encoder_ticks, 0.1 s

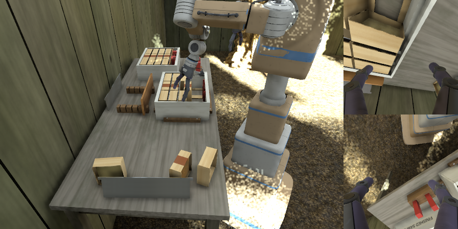R joints 107 48 -115 118 -74 4 78, 339 -315 236, 0 0 -100, 16 99 0, 111, tips 0 -64 146, 0 64 146. L joints 96 17 -124 105 -75 -18 141, 400 272 166, 24 32 -92, -79 61 0, 114, tips 0 66 147, 0 -65 147. Torso joints 634. Base. Camera -135 1086 728, 48 -66 -58, -83 -56 -4
3260,2589,742,3391,1210,2090,2936,111,0,-64,146,0,64,146,3140,2238,632,3239,1195,1843,3657,114,0,66,147,0,-65,147,634,0,0,2048

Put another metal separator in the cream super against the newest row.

3260,2590,742,3394,1210,2089,2937,111,0,-64,147,0,64,146,3139,2237,632,3241,1194,1842,3660,114,0,65,147,0,-65,147,634,11,0,2118
